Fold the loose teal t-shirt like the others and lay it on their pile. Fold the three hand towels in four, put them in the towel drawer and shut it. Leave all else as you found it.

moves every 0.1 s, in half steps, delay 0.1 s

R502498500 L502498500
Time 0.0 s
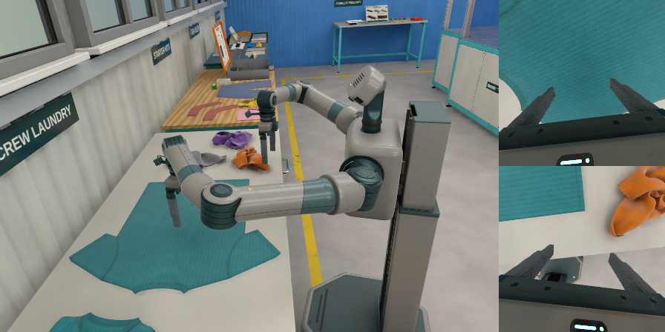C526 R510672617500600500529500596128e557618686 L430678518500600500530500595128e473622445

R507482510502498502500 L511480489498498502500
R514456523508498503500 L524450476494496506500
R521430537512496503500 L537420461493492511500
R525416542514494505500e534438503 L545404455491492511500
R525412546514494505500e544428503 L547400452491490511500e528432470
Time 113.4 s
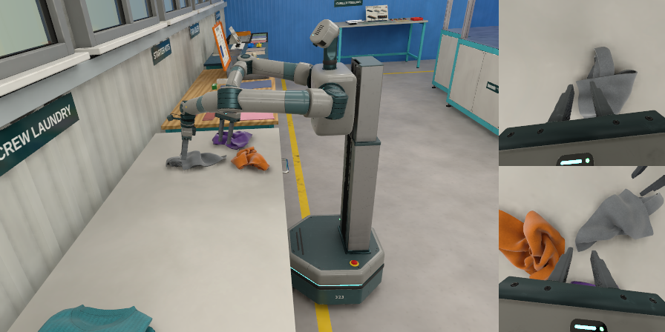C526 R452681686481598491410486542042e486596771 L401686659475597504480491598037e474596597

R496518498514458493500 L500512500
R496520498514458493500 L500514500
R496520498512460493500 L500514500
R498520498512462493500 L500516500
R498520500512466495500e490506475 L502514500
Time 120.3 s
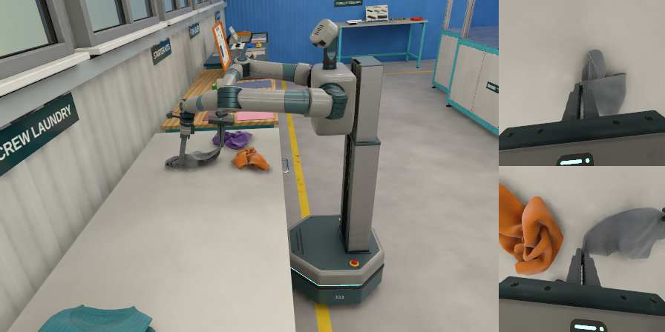C526 R448681681487599499403488520004e483594761 L399681661472596505487491599006e475592596

R512418473489540509500 L502418498500506504500
R514416469489542511500 L502416496500506504500
R516414467487544511500e509448487 L504414498500506504500e512458493
R517412465487544511500 L504410498500508504500e512456495
R517410465487546511500 L506408498500508504500
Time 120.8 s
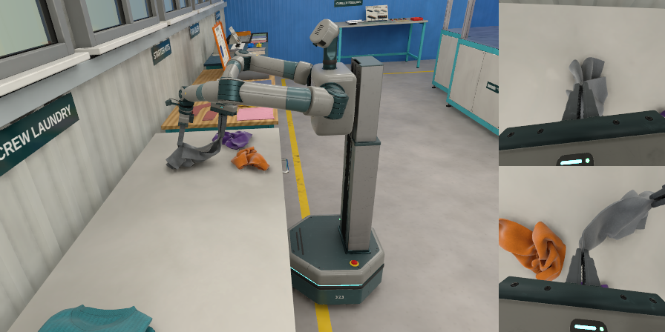C526 R450664675479598496414484548004e484584759 L399664660469595506491491599006e477583593

R518408467487546511500 L504406498500508504500
R518408467487546511500 L504406498500506506500
R516408471485544511500 L504406496498506504500
R516408473483542511500 L504406496498506504500e514460503
R516408477483540509500 L504406498498506504500e514462505
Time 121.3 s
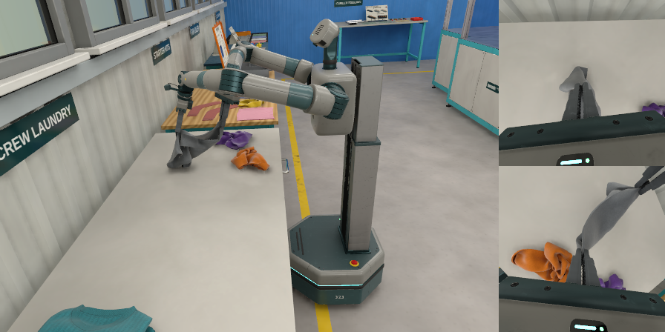C526 R453646669470595495435484574004e487572756 L399646659467594508496491599006e480575592

R514408477481538509500 L504408500500506504500e515462507
R514410479480536507500 L506410500500506502500
R512412479482534507500e523448490 L504412498500506502500
R512416479482534507500 L504414498500506502500
R513416481482532507500 L504416498
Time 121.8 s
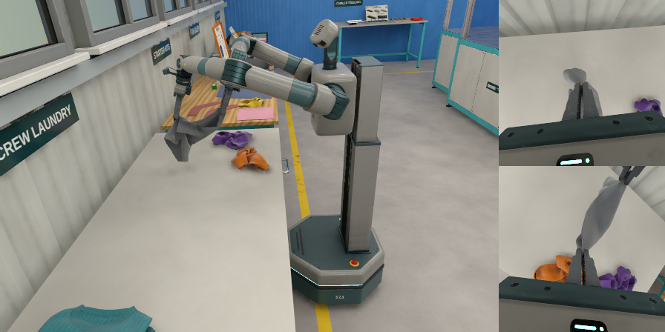C526 R456628664463592491457491590004e492561754 L400628659465593509501491600006e483567592

R513420483482532507500 L506420498500504502500
R513422485484530507500 L506420500500504502500
R511426485484530507500 L506424500498506502500
R511428485484528505500 L504426498e511474519
R511430487484528505500 L504430500500504504500e509474519
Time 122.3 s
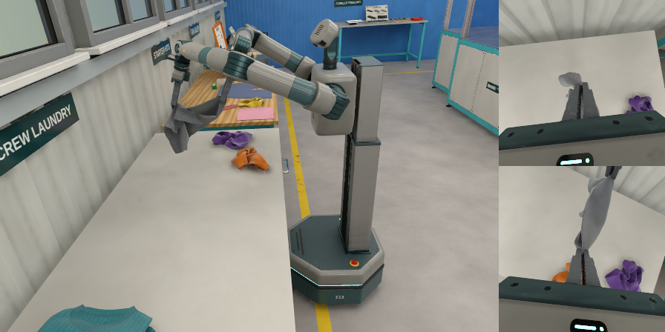C526 R458613661456589490477500597004e496553751 L400612659465593510504491599006e486561594

R511432489486526505500 L504432500500504502500e510478521
R511434489486526507500 L504432500500504502500e510480521
R509436489488524507500 L506436500500504502500
R508454493490518505500 L506454498
hold
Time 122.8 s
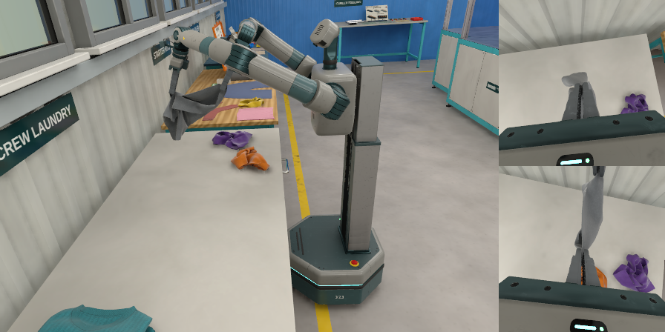C526 R459599658451586490495509599004e501546749 L401599658464593511507491599006e488556596

L502490500
hold
hold
hold
hold
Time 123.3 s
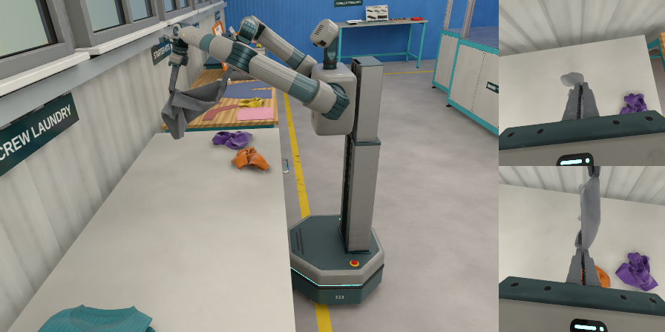C526 R459598658450586490498511599004e501545749 L400597658463592511507491599006e488556597

hold
R504498502 L504498502
hold
hold
hold
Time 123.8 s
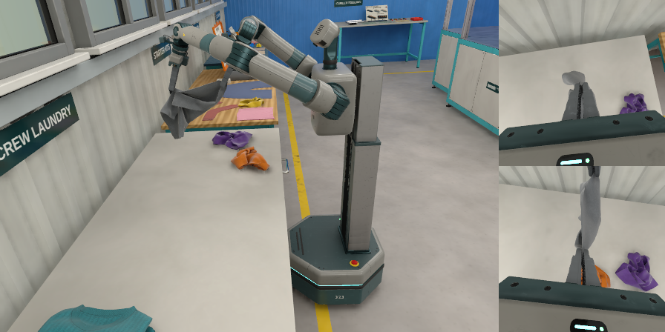C526 R460598658450586490498510599004e501545749 L401597658463592511507491599006e488555597

hold
hold
hold
hold
hold
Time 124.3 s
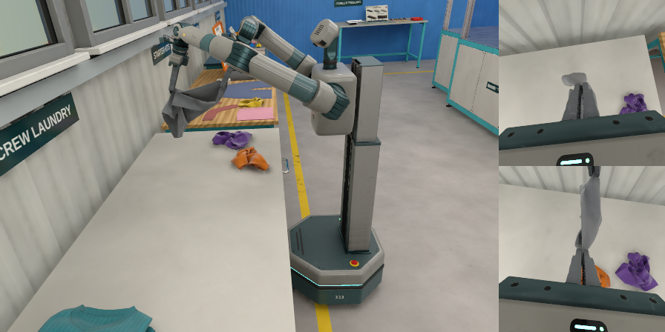C526 R460598658450586490498510599004e501545749 L401597658463592511507491599006e488555597

hold
hold
hold
hold
hold
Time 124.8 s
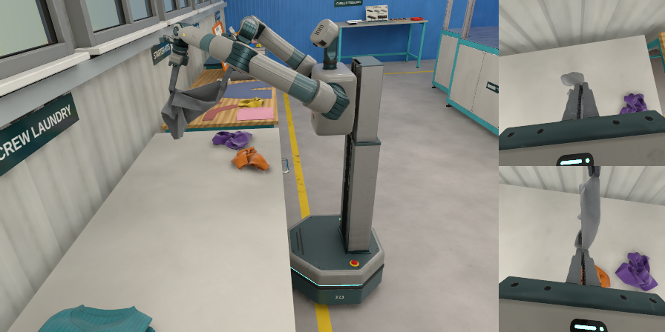C526 R460598658450586490498510599004e501545749 L401597658463592511507491599006e488555597

hold
hold
hold
hold
hold
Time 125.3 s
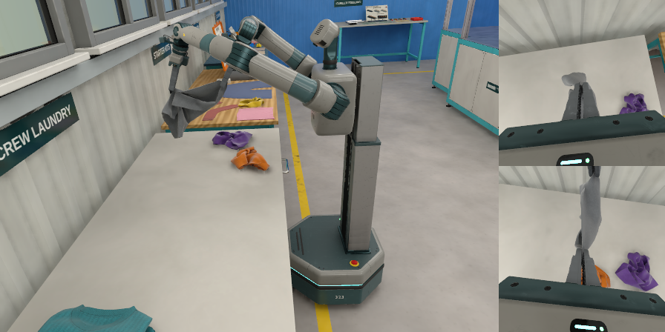C526 R460598658450586490498510599004e501545749 L401597658463592511507491599006e488555597

hold
hold
hold
hold
hold
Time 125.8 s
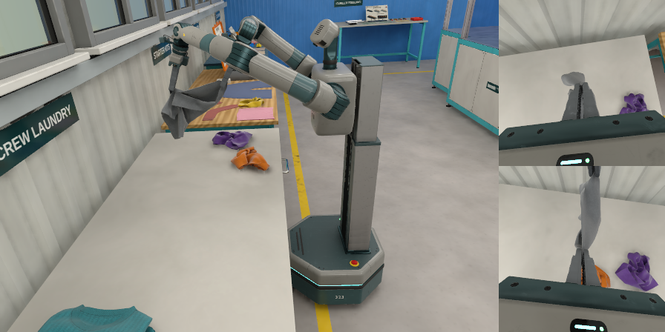C526 R460598658450586490498510599004e501545749 L401597658463592511507491599006e488555597

hold
hold
hold
hold
hold
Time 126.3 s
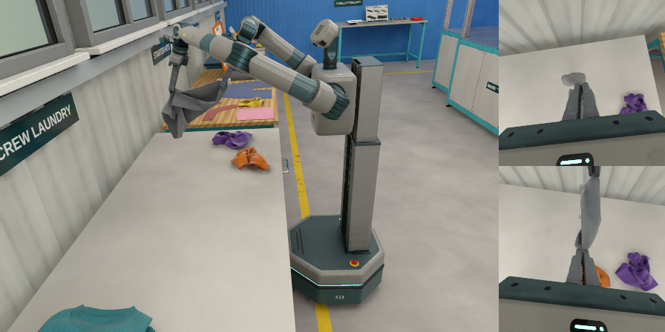C526 R460598658450586490498510599004e501545749 L401597658463592511507491599006e488555597

hold
hold
hold
hold
hold
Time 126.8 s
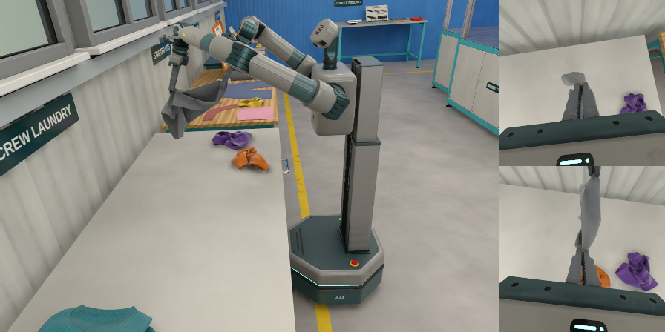C526 R460598658450586490498510599004e501545749 L401597658463592511507491599006e488555597

hold
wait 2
R502494500 L504494500
R502486500e500488498 L504486500e497492508
R502472500e500474498 L504470500e497478508
R504456502e500458498 L504454502e497462508
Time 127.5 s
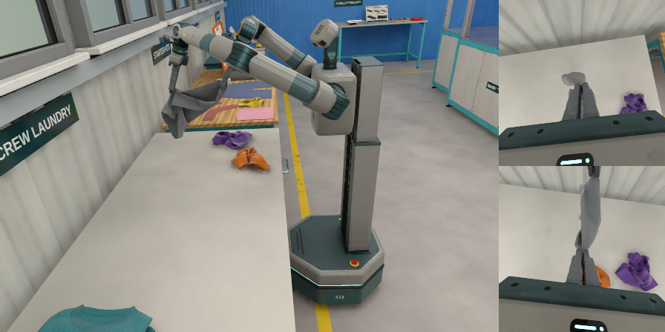C526 R459597658450586490498510599004e502543749 L401596658463592511507491599006e489554597

R504440502e498450498 L504440502e497452510
R504430502e500444498 L504430502e497448512
R502432502e498446498 L502432500e497448512
R502438500e498448498 L502438500e497450510
R502446500e496452498 L502446500e494452506
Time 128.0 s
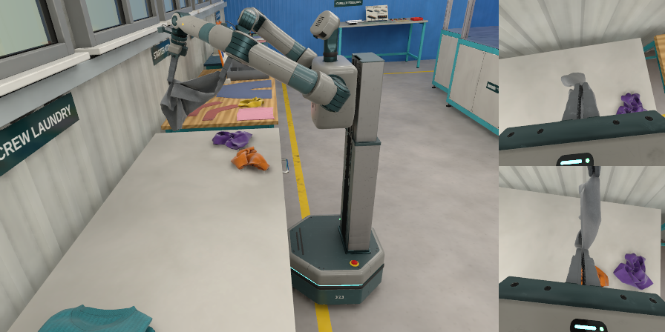C526 R460585658450586490498510599004e502532749 L401584658463592511507491599006e489543598

R504448500e496450498 L502446502e494452506
R504444500e496448498 L504442502e494450506
R504442502e496448498 L504442500e496448506
R504442502e496448498 L504442500e496450506
R502444502e496450498 L504444500e496450506
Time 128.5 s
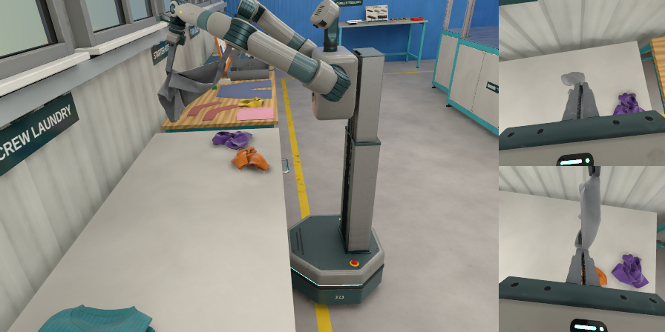C526 R460574658450586490498510599004e502521749 L401573658463592511507491599006e489532598

R502444500e496450498 L504444500e494452506
R502446500e496450498 L502448500e494452506
R502454500e494454498 L502454500e494454502
R504468500e492466501 L504468502e494466502
R504484502
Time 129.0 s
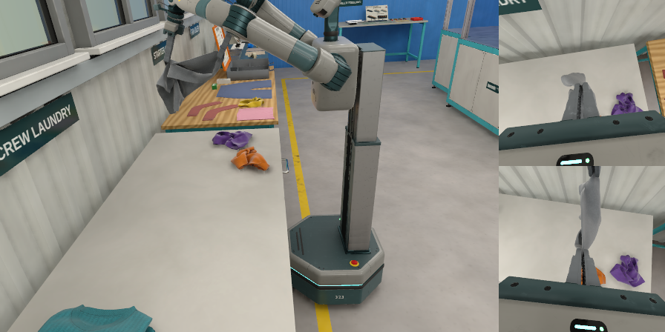C526 R459564658450586490498510599004e502511749 L401563658463592511507491599006e489521597

hold
hold
hold
hold
L504496500
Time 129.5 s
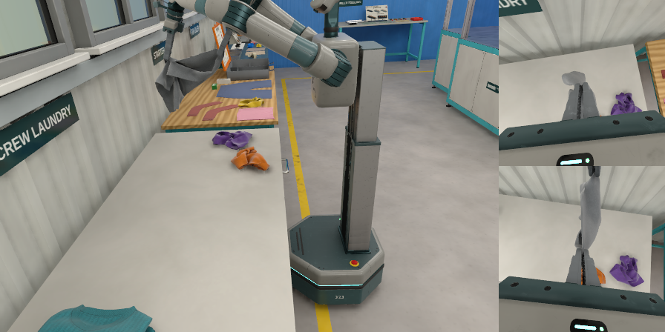C526 R460563658450586490498510599004e502510749 L401562659463592511507491599006e489520597

hold
hold
R502498500
B499503500
B496511500
B492522500
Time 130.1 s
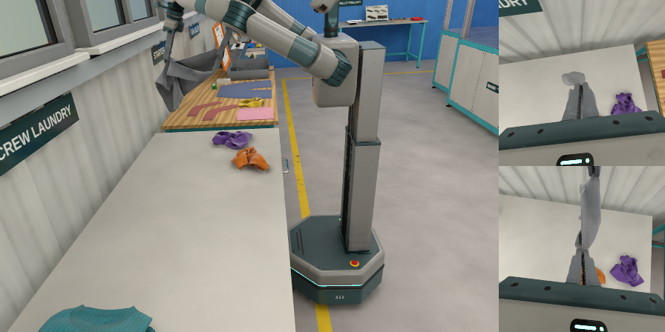C526 R460563658450586489498511599004e502510747 L401562658464592511507491599006e489520595

B488532499
B485541499
B483549500
B480556500
B479561499
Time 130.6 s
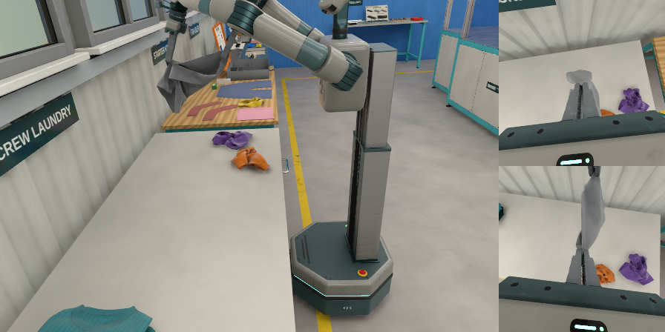C526 R468562634450586490498510599004e510509724 L409562634463592511507491599006e496520572

B478563499
B477564500
B477564500
B478562499
B479558499
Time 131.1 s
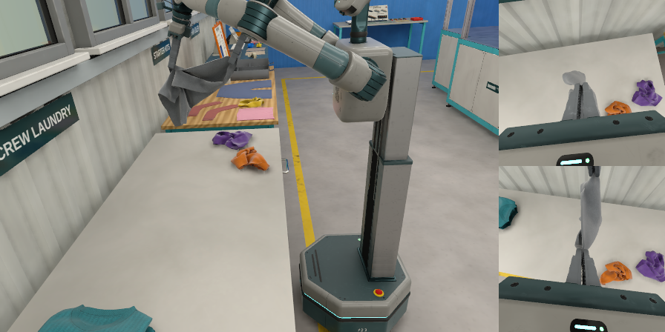C526 R478562600450586490498510599004e521510691 L419562600463592512508491599006e507520539

B481552500
B484545500
B487536500
B490527500
B494516500
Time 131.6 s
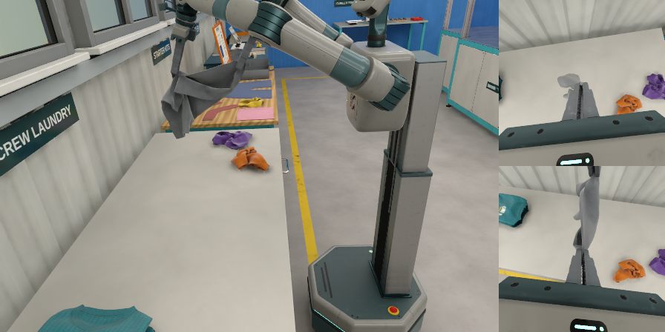C526 R485563577450586490498510599004e528510669 L426562577463592512508490599006e514520517

hold
hold
B500500500
hold
hold
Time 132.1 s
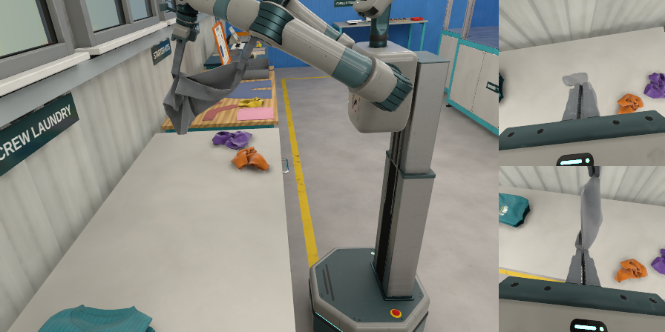C526 R485563577450586490498511599004e528510667 L426562578464592511508491599006e514520515

hold
hold
hold
hold
hold
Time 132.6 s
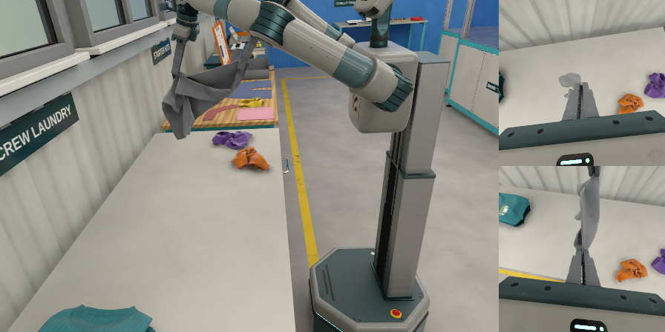C526 R485563576450586490498510599004e528510667 L427562576463592512508491599006e514520514

hold
hold
hold
hold
hold
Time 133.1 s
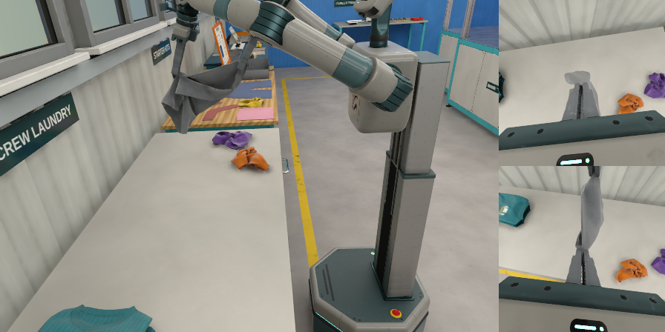C526 R486563576450586490498510599004e528510667 L427562576463592511508491599006e514520514

hold
hold
hold
hold
hold
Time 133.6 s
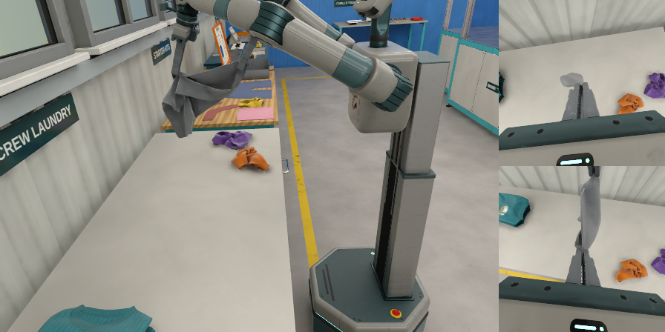C526 R485563576450586490498510599004e528510667 L427562577463592511508491599006e514520514

hold
hold
hold
hold
hold
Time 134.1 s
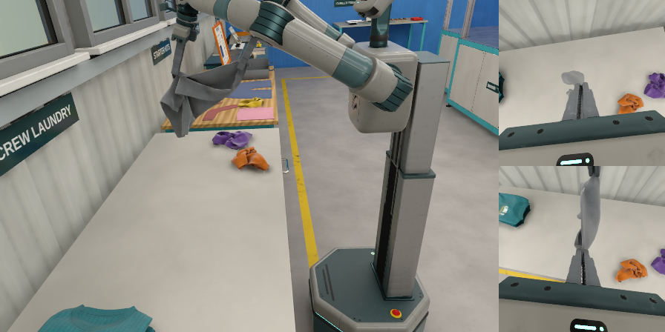C526 R485563576450586490498510599004e528510667 L427562577463592511508491599006e514520514

hold
hold
hold
hold
hold
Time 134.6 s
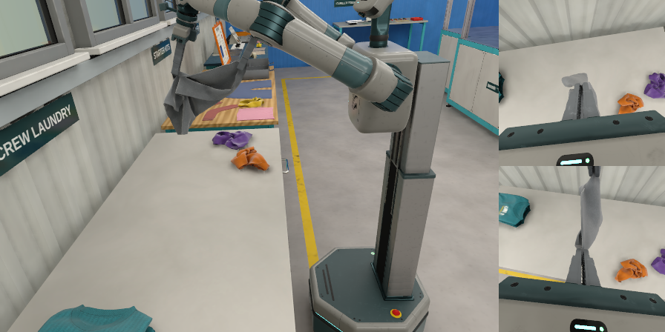C526 R485563576450586490498510599004e528510667 L427562577463592511508491599006e514520514

hold
hold
hold
hold
hold
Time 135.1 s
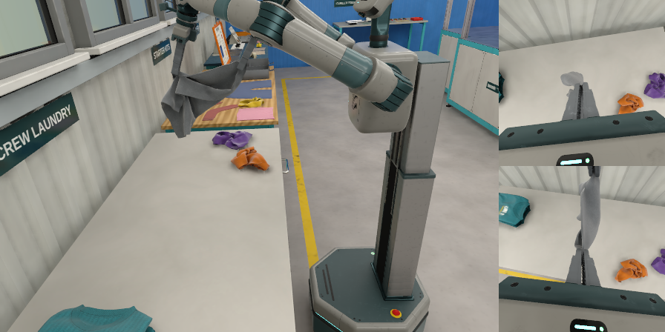C526 R485563576450586490498510599004e528510667 L427562577463592511508491599006e514520514

hold
hold
hold
hold
hold
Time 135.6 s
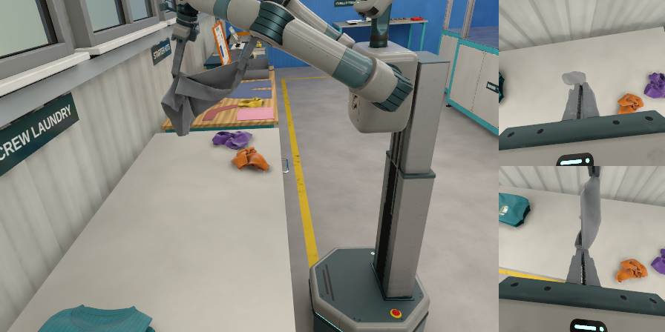C526 R485563576450586490498510599004e528510667 L427562577463592511508491599006e514520514

hold
hold
hold
hold
hold
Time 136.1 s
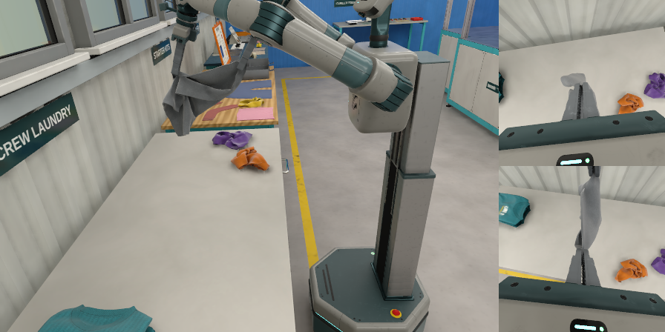C526 R485563576450586490498510599004e528510667 L427562577463592511508491599006e514520514

hold
hold
hold
hold
hold
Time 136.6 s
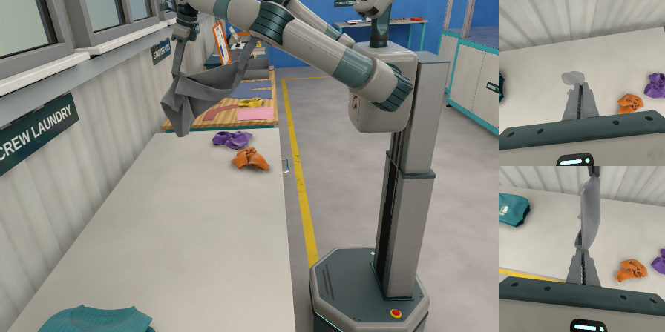C526 R485563576450586490498510599004e528510667 L427562577463592511508491599006e514520514

hold
hold
hold
hold
hold
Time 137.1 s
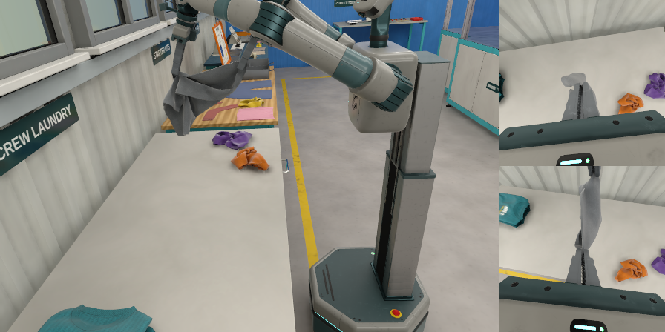C526 R485563576450586490498510599004e528510667 L427562577463592511508491599006e514520514

hold
hold
hold
R506498500
R508498499500500498500 L502498500500500498500
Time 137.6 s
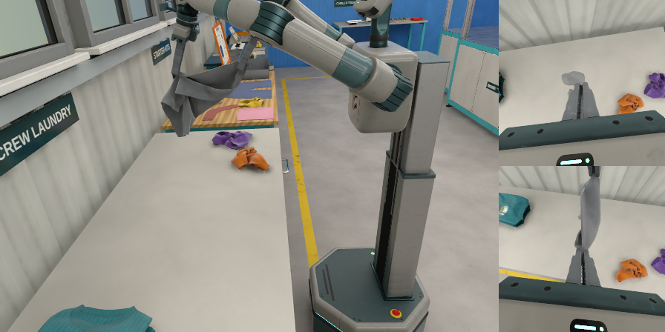C526 R485563576450586490498510599004e528510667 L427562577463592511508491599006e514520514

R512498499 L500498500
R514498499502502496500 L500498500498500496500
R518498499502502496500 L498498502498500496500
R520496497502502494500 L498498502498498496500
R522496496502500494500 L496498500498498496500
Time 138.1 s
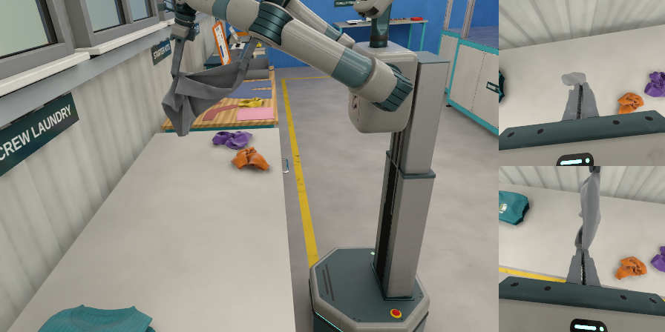C526 R488563576452587491499510600004e528509666 L426562577466593510507492599006e513521518

R522496496502500494500 L498498500496498496500
R520498497502500494500 L496498500496500496500
R520498497 L496498500498498496500
R518496499502500496500 L496498498498498496500
R516496499 L496498500
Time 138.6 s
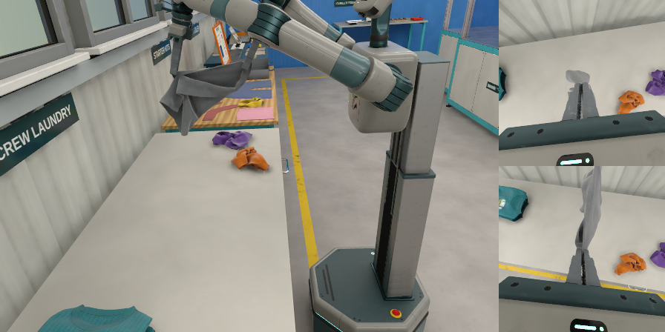C526 R491562575455589492499509600004e529509664 L425562577470595508506493600006e512522523

R514496499500500496500
hold
hold
hold
hold
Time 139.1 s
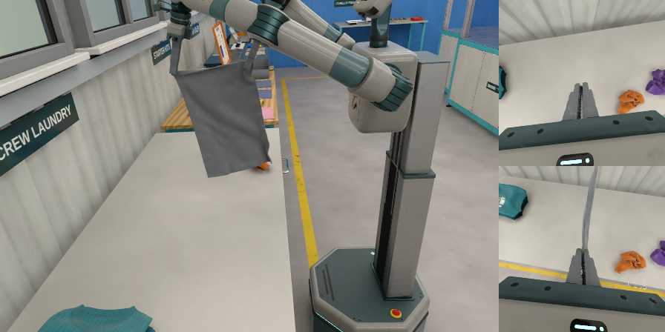C526 R492562575456589492500509600004e529508664 L425562577470595508506494600006e512522525

hold
hold
hold
hold
hold
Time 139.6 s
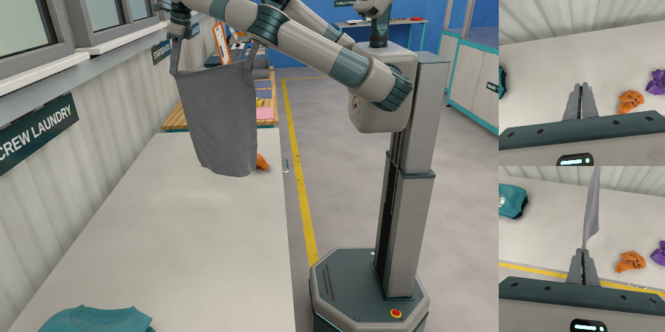C526 R492562575456589492500509600004e529509664 L425562577470595508506494600006e512522525

hold
hold
hold
hold
hold
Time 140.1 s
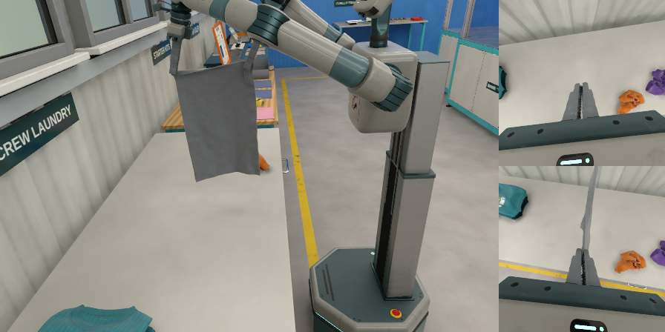C526 R491562575456589492500509600004e529509664 L425562577470595508506494600006e512522525

hold
hold
hold
hold
hold
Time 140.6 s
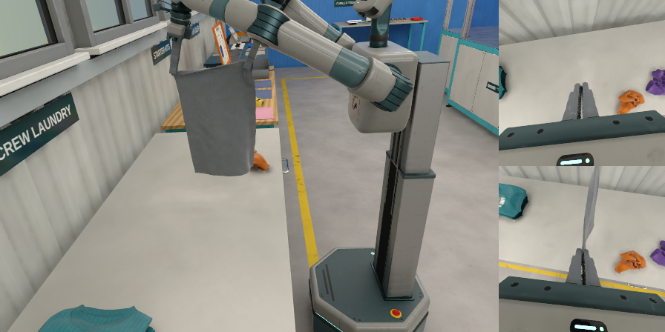C526 R492562575456589492500509600004e529509664 L425562577470595508506494600006e512522525

hold
hold
hold
hold
hold
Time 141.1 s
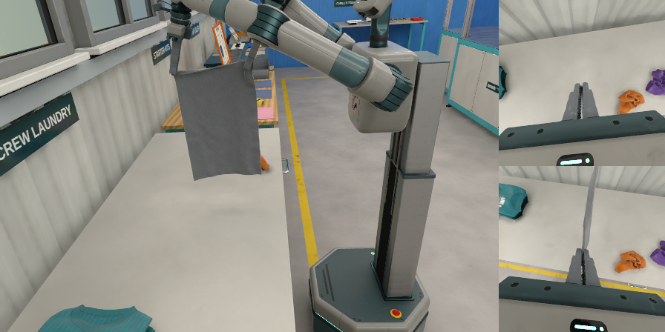C526 R492562575456589492500509600004e529509664 L425562577470595508506494600006e512522525

hold
hold
hold
hold
hold
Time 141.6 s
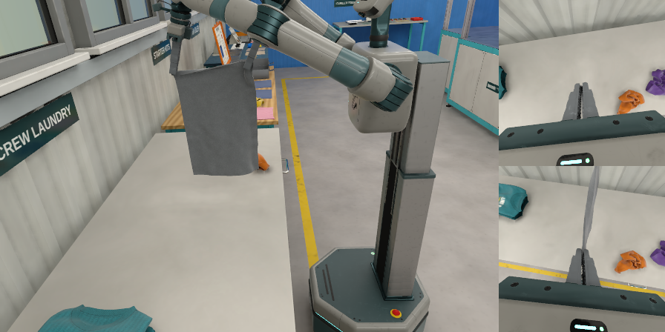C526 R492562575456589492500509600004e529509664 L425562577470595508506494600006e512522525

hold
hold
hold
hold
hold
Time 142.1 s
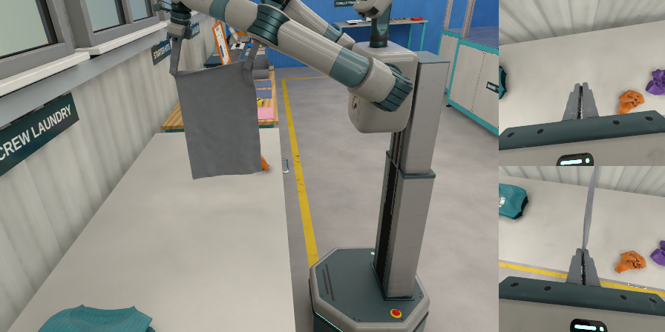C526 R492562575456589492500509600004e529509664 L425562577470595508506494600006e512522525

hold
hold
hold
hold
hold
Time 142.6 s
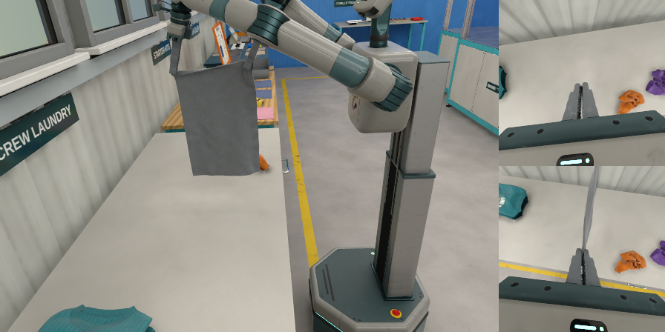C526 R492562575456589492500509600004e529509664 L425562577470595508506494600006e512522525

hold
hold
hold
hold
hold
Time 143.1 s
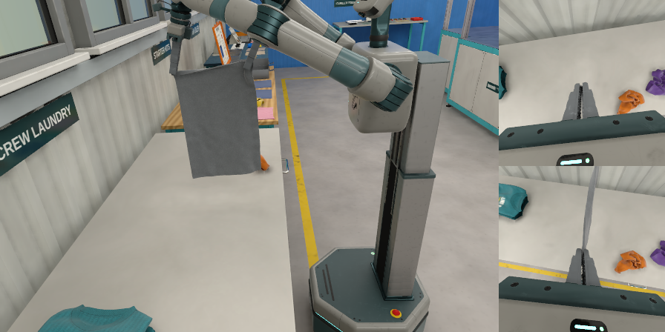C526 R492562575456589492500509600004e529509664 L425562577470595508506494600006e512522525

hold
hold
hold
hold
hold
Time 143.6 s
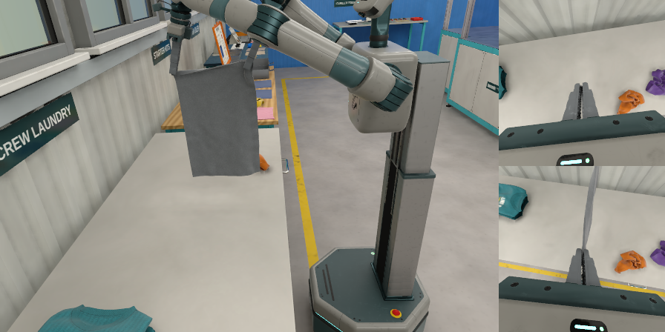C526 R492562575456589492500509600004e529509664 L425562577470595508506494600006e512522525

hold
hold
hold
hold
hold
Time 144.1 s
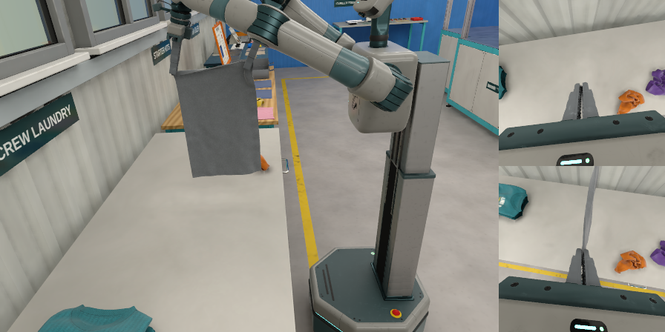C526 R492562575456589492500509600004e529509664 L425562577470595508506494600006e512522525

hold
hold
hold
hold
hold
